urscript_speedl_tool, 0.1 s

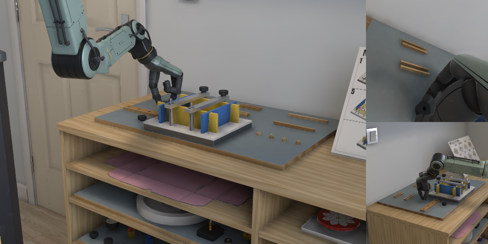R -57 446 1623, 0 100 0, 90 0 44, 10, tips 19 34 148, 21 75 149, 8 52 83, -13 48 73. Base. Camera 495, 0 31 95, 100 0 0

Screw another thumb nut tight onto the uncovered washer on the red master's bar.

speedl(in_tool([-0.144, -0.061, -0.118, 0.03, 0.01, -0.56]), a=5)
rq_move(255)
set_thumb([0.000, 0.000, 0.000])
set_index([0.000, 0.000, 0.000])
set_middle([0.000, 0.000, 0.000])
set_ring([0.000, 0.000, 0.000])
set_base([0.000, 0.000, 0.00])
